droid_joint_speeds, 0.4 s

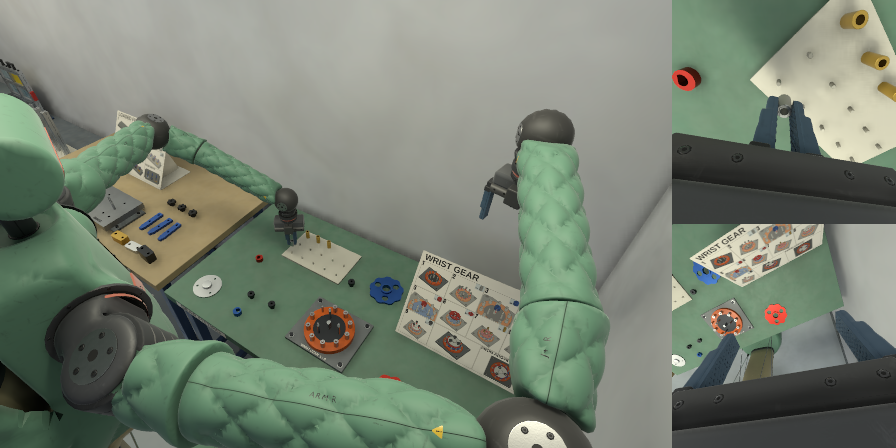R joints 112 63 -97 94 -80 101 -149, 780 -485 609, 0 0 -100, 0 -100 0, 110. L joints 80 47 -112 100 -104 62 -75, 730 262 83, 0 0 -100, 73 -68 0, 15. Torso joints 923. Base. Camera 123 -678 1159, 50 55 -67, 73 -69 -3

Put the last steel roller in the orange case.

[0.00, 0.00, 0.00, 0.00, 0.00, 0.00, 0.00, 0.00, 0.02, -0.24, 0.01, 0.21, -0.09, 0.11, 0.45, 1.00, 0.001, 0.000, 0.000, 0.000]
